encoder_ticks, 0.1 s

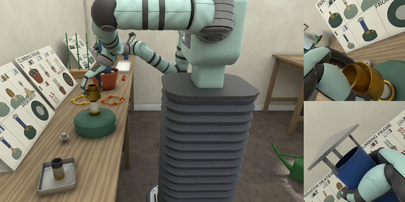R joints 0 15 -9 131 35 -43 95, 451 -132 314, 49 87 -4, 87 -49 0, 21, tips 12 22 103, 17 64 107, 5 47 105. L joints 93 26 -100 99 96 -110 173, 457 50 177, 1 1 -100, -76 -65 -2, 53, tips 12 -6 105, 18 -72 106, 3 -71 105. Torso joints 342. Base. Camera 246 894 495, -4 -92 -39, -100 3 2
2050,2220,1949,3537,2442,1558,3129,21,12,22,103,17,64,107,5,47,105,3102,2348,911,3173,3146,800,4015,53,12,-6,105,18,-72,106,3,-71,105,342,0,0,2048

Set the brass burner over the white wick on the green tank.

2050,2220,1949,3537,2442,1556,3130,6,14,43,98,17,59,106,4,32,98,3097,2349,912,3172,3139,805,4012,38,14,-27,103,18,-59,105,3,-63,104,342,0,0,2048
